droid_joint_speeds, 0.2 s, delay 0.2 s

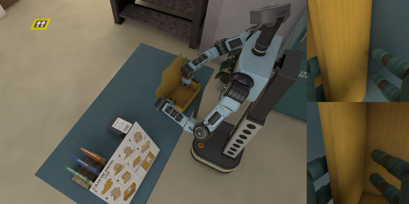R joints 42 9 -75 81 37 -104 -17, 394 -50 818, -3 -30 -95, 11 95 -31, 33, tips 19 -25 131, 19 24 131, -19 24 131, -19 -24 131. L joints 11 33 -20 89 65 -84 -84, 422 199 818, -7 -51 -86, 12 85 -51, 34, tips 18 25 131, 19 -25 131, -19 -25 131, -19 25 131. Torso joints 778. Base. Camera 108 932 2121, 29 -46 -84, -88 -48 -4

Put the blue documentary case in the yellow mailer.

[0.02, 0.02, 0.02, 0.08, 0.02, -0.07, 0.01, 0.70, 0.000, 0.000, 0.000, 0.000, 0.000, 0.000, 0.000, 0.000, 0.000, 0.000, 0.000, 0.000, 0.00, 0.02, 0.02, 0.08, 0.02, -0.05, 0.06, 0.70, 0.000, 0.000, 0.000, 0.000, 0.000, 0.000, 0.000, 0.000, 0.000, 0.000, 0.000, 0.000, 0.000, 0.000, 0.000, 0.00]
